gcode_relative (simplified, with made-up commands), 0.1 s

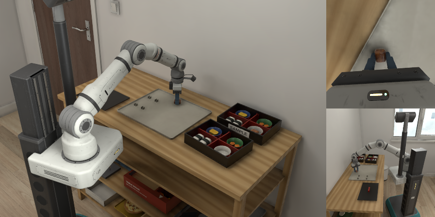R 252 655 23, 1 0 -100, 35 -94 1, 30. Base. Camera 911 -1049 1073, -34 78 -52, 92 40 0

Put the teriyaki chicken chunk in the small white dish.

G91 G1 X0.0 Y-0.1 Z14.8 A0.0 B0.0 C0.0 S28.0
